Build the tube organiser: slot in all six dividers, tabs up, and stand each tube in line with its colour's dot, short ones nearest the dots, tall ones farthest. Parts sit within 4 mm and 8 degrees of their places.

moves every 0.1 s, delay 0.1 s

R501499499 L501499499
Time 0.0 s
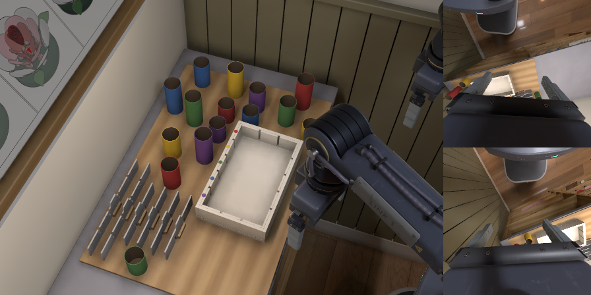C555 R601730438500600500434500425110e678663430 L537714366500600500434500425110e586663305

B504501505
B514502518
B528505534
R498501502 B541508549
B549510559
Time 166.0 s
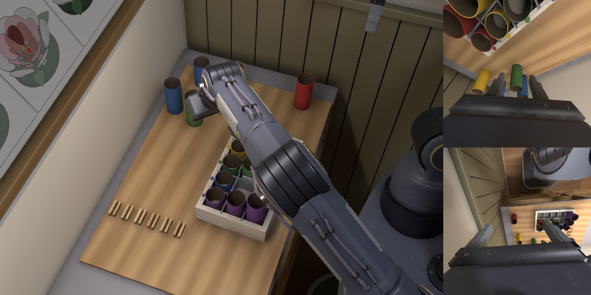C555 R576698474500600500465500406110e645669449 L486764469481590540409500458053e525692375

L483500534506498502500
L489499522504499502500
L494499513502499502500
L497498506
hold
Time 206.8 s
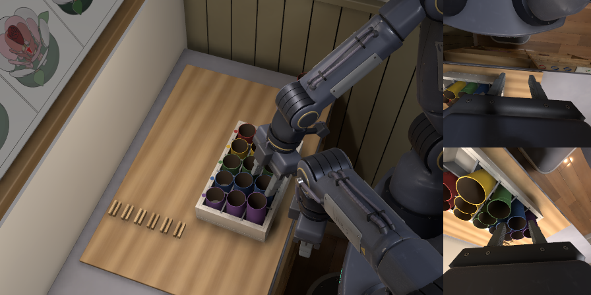C555 R520763417475596488543499410050e595663450 L539751374500600500466500406050e565663307

R512496530501506497500
R516500541502508496500
R519502547502509496500
R519502548502510495500
R520502548502510495500
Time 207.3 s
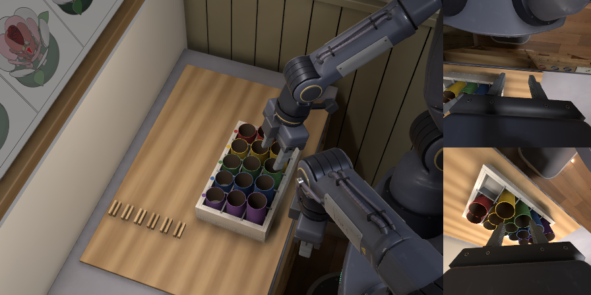C555 R528763438481598493530499404053e604663453 L539751374500600500466500406050e565663307

R520502549502510495500
R520502548502509495500
R519502549502509495500
R519501549501510495500
R520501549501510494500
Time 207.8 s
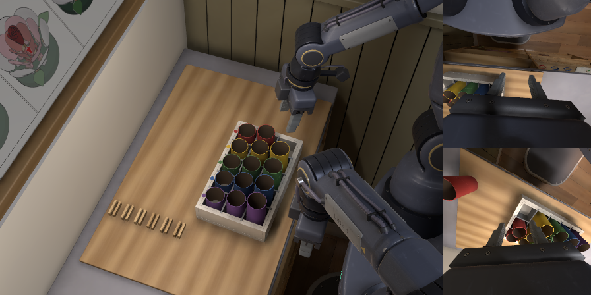C555 R537764462488599498514499401053e610664455 L539751374500600500466500406050e565663307

R519502547501509495500
R519502547501509495500
R518501542501509495500
R515501536501507496500
R511501525501505497500
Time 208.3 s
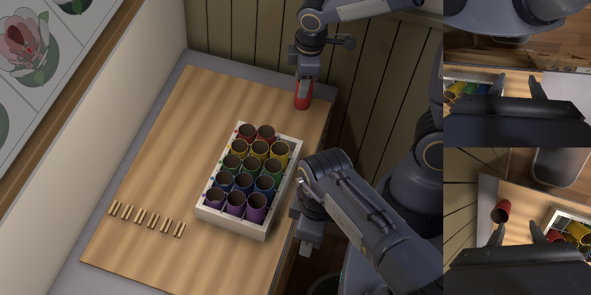C555 R547765487498600500497499400053e608665458 L539751374500600500466500406050e565663307

R506500514501503498500
R503499506
hold
R501499499500500500500
hold
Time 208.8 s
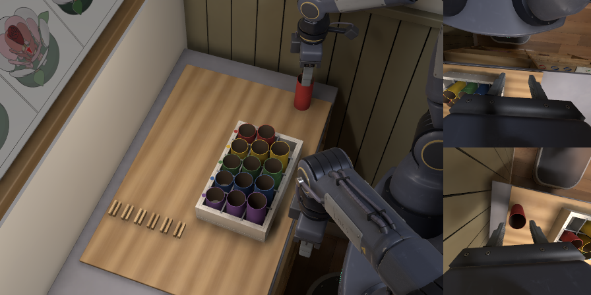C555 R549765492500600500493500400053e606665459 L539751374500600500466500406050e565663307

R500501499
R500508499
R501516499
R501516500
R501512500
R501505499
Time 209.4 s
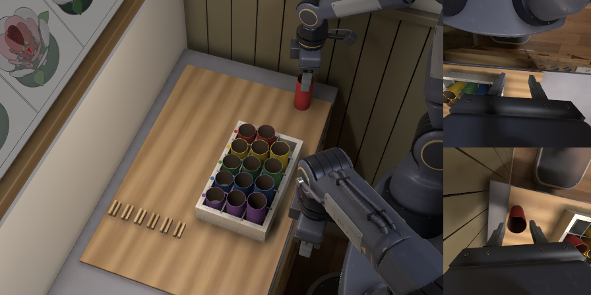C555 R549771493500600500493500400053e603666460 L539751374500600500466500406050e565663307

R501501499
hold
R501499499500500500483
hold
hold
hold
